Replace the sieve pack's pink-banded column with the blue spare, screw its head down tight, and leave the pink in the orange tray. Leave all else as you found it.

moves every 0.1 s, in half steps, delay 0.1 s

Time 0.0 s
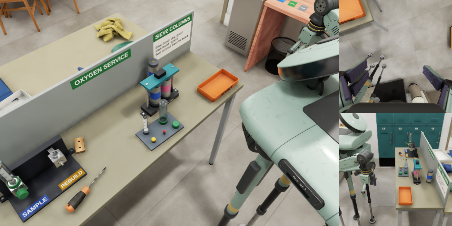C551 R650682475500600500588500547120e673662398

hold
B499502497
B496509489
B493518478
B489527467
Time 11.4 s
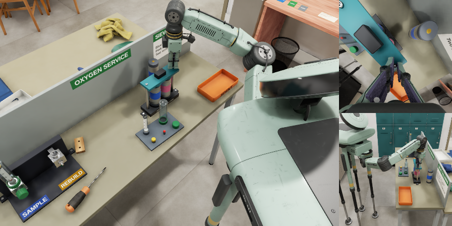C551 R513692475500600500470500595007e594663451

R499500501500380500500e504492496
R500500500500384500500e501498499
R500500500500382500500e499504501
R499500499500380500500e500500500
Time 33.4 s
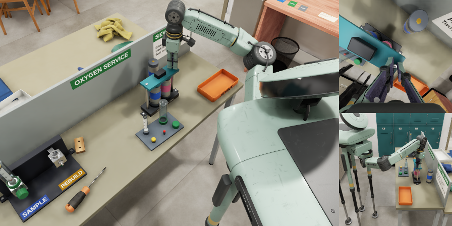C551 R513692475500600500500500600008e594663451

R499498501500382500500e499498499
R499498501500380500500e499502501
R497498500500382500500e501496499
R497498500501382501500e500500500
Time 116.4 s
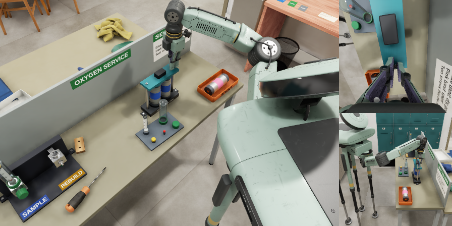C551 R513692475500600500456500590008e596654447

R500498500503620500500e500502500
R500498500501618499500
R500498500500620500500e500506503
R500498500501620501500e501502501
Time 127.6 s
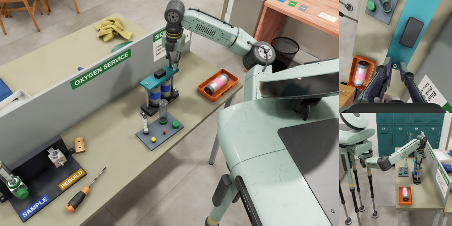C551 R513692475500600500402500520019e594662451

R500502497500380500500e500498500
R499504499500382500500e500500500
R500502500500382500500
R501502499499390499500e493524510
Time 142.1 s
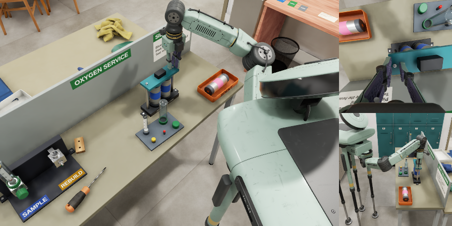C551 R513692474500600500432500427019e594665452

R500504500
hold
hold
hold
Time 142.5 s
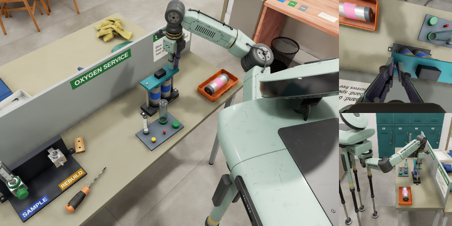C551 R513692474500600500442500418009e593666453

hold
hold
hold
R500502500500546500500
R499502501501592501500e506478491
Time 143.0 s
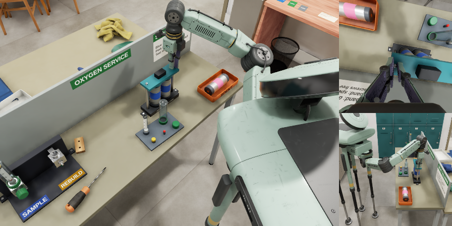C551 R513692474500600500435500424008e593666452

R499500501501618501500
R499500501500618500500e508468486
R499500501500618500500
R500500500501620499500e505464483
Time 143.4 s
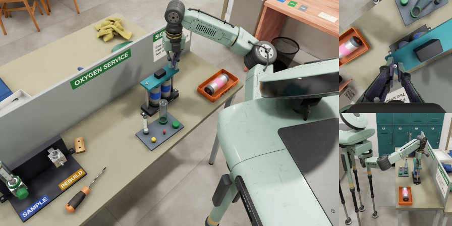C551 R513692475500600500400500496008e595660450

R501500501501620499500
R501500501500618500500e504464482
R501500501500618500500e503486491
R500500500501620499500
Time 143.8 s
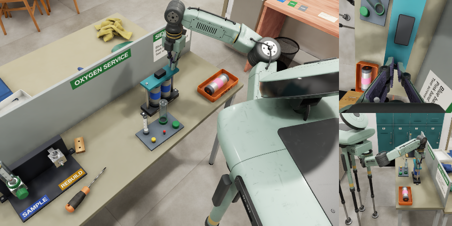C551 R513692475500600500431500573008e596654447

R500500500501616499500e500500500
R500500500501618501500
R500502500501618501500e501502501
R500502500500618500500
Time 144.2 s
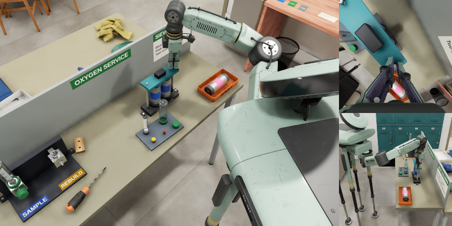C551 R513692475500600501507499600008e596654447

R500502500500618500500e499506504
R501500499500616500500
R500500500500618500500e500506503
R500500500500620500500e500504500
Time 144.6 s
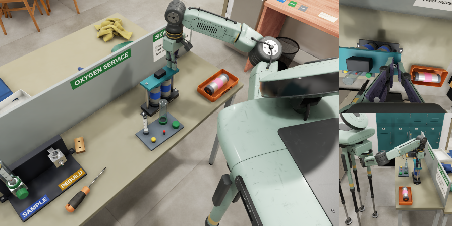C551 R513692475500600500578500563008e596654447

R499500499500620500500
R499500499500618500500e501498499
R499500499501616501500e501500501
R499500499501618501500e501506504
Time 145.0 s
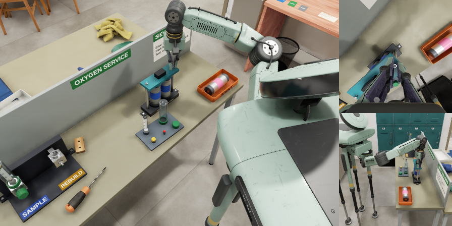C551 R513692475500600500599500485008e596654447

R499500499501620499500
R499500499500610500516e497504503
R500500500500574500500
hold
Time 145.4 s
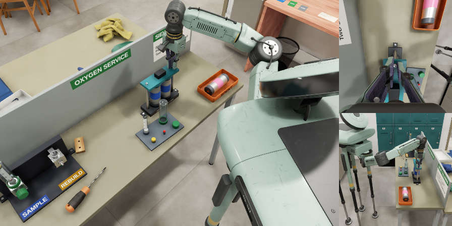C551 R513692474500600500565500424012e596654447

R499502501501506499500
hold
hold
hold
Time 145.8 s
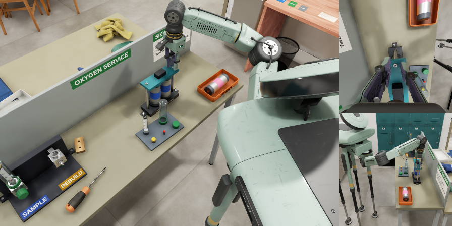C551 R513692474501600500562500422024e596654447

hold
R500482500500480500500
R500464500500458500495
R496456496500426500500
R491464492500402500500
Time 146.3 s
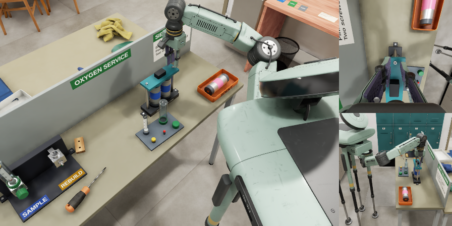C551 R513686474500600501581500442019e594654447

R483480483499388499500e476518513
R479494479499384499500e476520513
R474500475500382500500e473522513
R474502475500384500500e476520510
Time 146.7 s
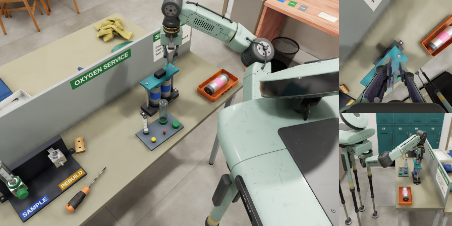C551 R509684470500600500598500518019e589659450

R473500473500382500500e479500502
R473500473499384499500e479500502
R473500473500384500500e479498502
R474502475500384500500e480498500
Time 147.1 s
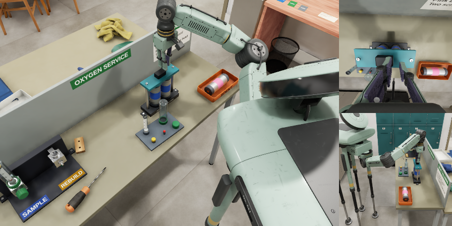C551 R503684465500600500553500585019e585659451

R474500475500384500500e477504503
R474500475499386499500e479498499
R473500473499382499500e477500500
R474500475500384500500e476504502
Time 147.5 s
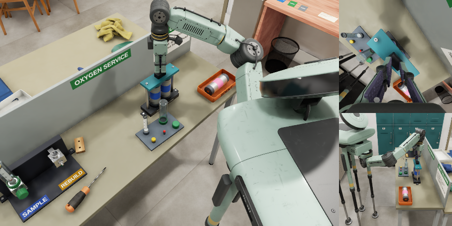C551 R498684459501600500474500596019e580659451

R474500475500384500500e479498499
R474502475500384500500e476502499
R476500473500384500500e477498497
R474500475499384499500e477498497
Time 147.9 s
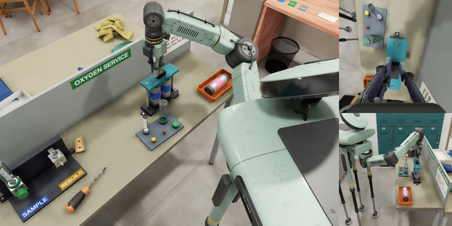C551 R493684454500600501411500546019e575659451

R474500475499384499500e472504500
R473500473500384500500e475498498
R474502475499382501500e477502497
R478504476500386500500e477506500
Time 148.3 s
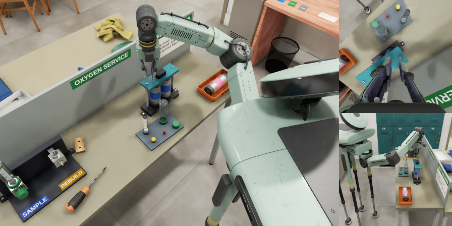C551 R487684449500600501406501466019e570659450

R486512486499392499500e489504500
R493520493499400499500e497508503
R499520499500420500500e499518507
R500518500499438501500e499524510
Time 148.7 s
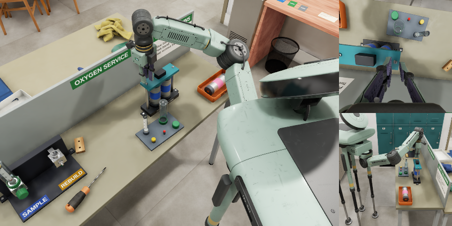C551 R485687447501600500449501414019e568661451

R500510500500464500500
hold
hold
hold
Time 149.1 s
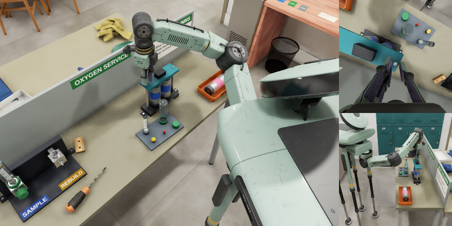C551 R485688447501600501464501407019e568663452

R499506501499542501500
R499512501499584501500e513486496
R499516501499604501500e517480494
R500514500500598500488e515480493
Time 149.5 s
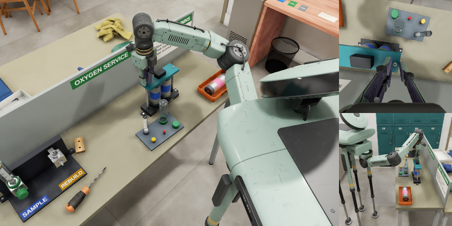C551 R485690447500600500426500433019e570661451

R500510500500566500500
hold
hold
hold
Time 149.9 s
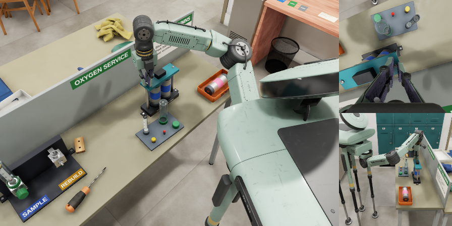C551 R485692447500600500410500457009e571659450

hold
R500500500500500500497
hold
hold
hold
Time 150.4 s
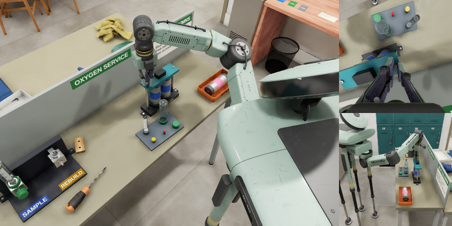C551 R485692447500600500410500457008e571659451

hold
R500500500500468500500
R500500500500436500500e494514506
R500500500500420500500
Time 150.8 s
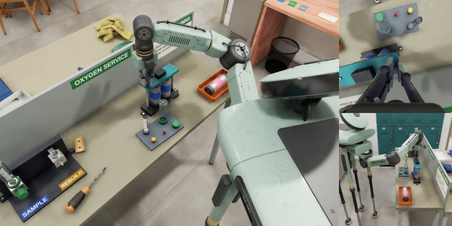C551 R485692447500600499421500439008e570661451

R500500500501420501500
R500500500501420501500e493522507
R500500500500426500500
R500500500500452500500
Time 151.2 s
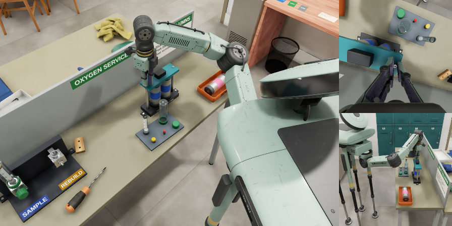C551 R485692447500600500464500407008e569665453

R499500501500488500500
R499502501500542500500e507486496
R499502501500588500500
R499502501500616500500e513468490
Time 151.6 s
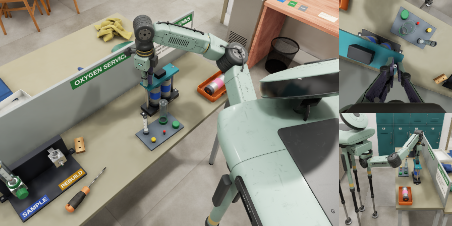C551 R485692447500600500446500416007e569664452

R499502501500620500500
R499502501500620500500e513464487
R499502501500618500500
R499502501500618500500e514462483
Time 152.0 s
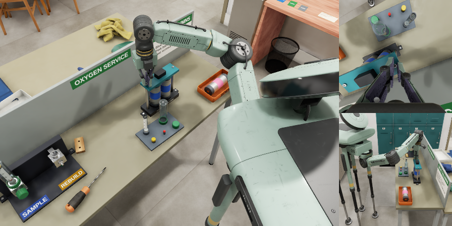C551 R485692447500600500401500485007e572657450

R499502501500616500500e507478490
R500502503500618500500
R500502503500616500500e500502500
R501502501500618500500
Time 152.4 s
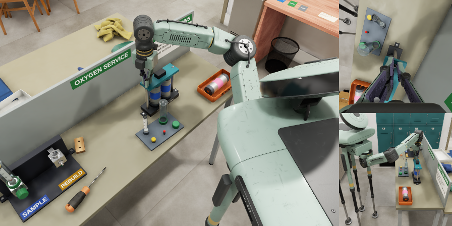C551 R485692447500600500422500563007e573654448

R501502501500618500500e503496497
R500502500500616500500e501500501
R500502500500618500500
R500502500499620501500e500504503
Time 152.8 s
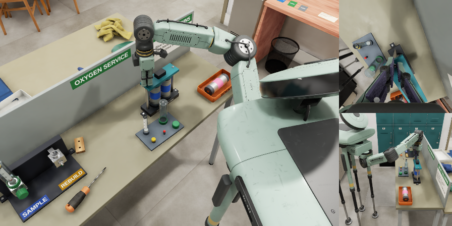C551 R485692447500600500493500600007e573653448

R500502500500620500500e501510504
R500502500499618501500e499508504
R500502500500620500500e500504503
R500502500500618500500
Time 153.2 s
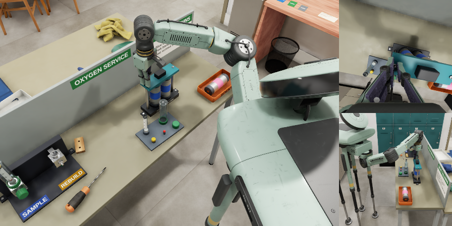C551 R486692447500600500570500571007e573654448

R500502500500616500500e500502500
R500502500499618501500e501502501
R500502500499616501500e500506503
R499502499500618500500e500500500
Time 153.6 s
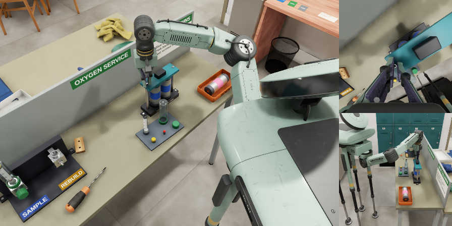C551 R486692447500600500600500498007e573654448

R499502499500620500500e499504501
R499502499500618500500e500498500
R499502499500612500512
R499502501500574500500
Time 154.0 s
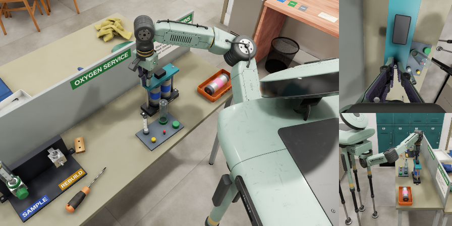C551 R486692447500600500567500425007e573653448

hold
hold
R499502501500500500500
hold
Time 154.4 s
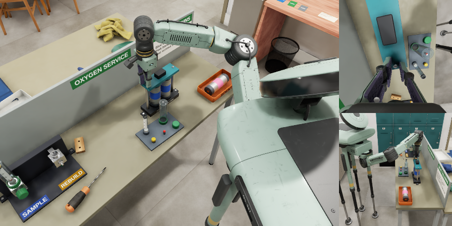C551 R486692447500600500556500417019e573652447

R500500500500492500500
R500500500500454500500
R500498500500412500500e494526511
R500498500500386500500
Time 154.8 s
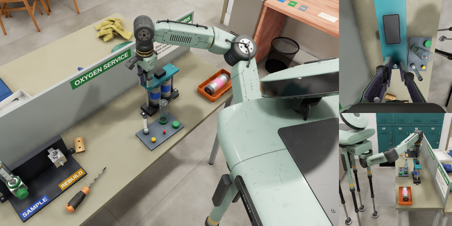C551 R486692447500600500578500438019e573655449

R501498501500382500500
R501500501500382500500e489532514
R500500500500380500500
R499500501500384500500e494510503
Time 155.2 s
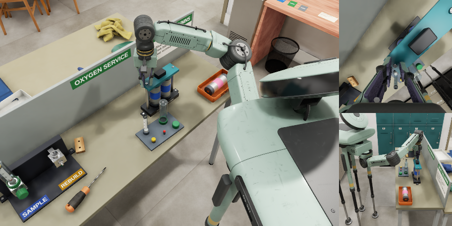C551 R486691447500600500599500515019e570662452

R499502501500380500500e497502500
R500500503503384500500e500500500
R500500500500380500500e500498500
R500500500500380500500e497502500
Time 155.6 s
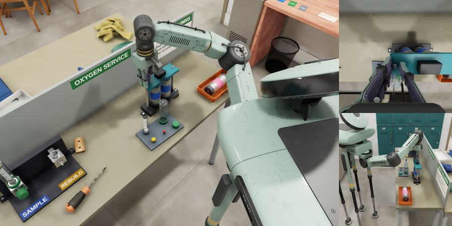C551 R486692447500600500554500584019e570663452

R500500500500384500500e500494497
R499500499500382500500e497502500
R497498500501382501500e499496499
R497500500500382500500e500500500
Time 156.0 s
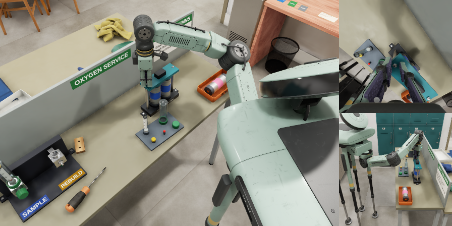C551 R485692447500600500475500597019e570662452

R500500500500384500500e497508503
R499500499500380500500e500500500
R499502499501380501500e500502500
R501500499501382501500e501496499
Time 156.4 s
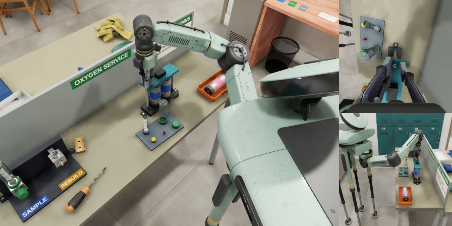C551 R485692447500600500412500547019e570662452

R501500499500380500500e500500500
R500500500500382500500e499502501
R499502499500382500500e500498500
R500502500500382500500e499504501
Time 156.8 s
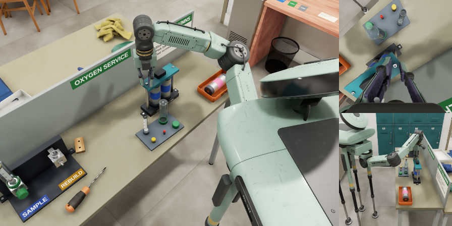C551 R485692447500600499406499466019e570663452

R501500499501380501500e503494497
R501500499501382501500e501502501
R501500499501390501500e499510504
R500500500500428500500
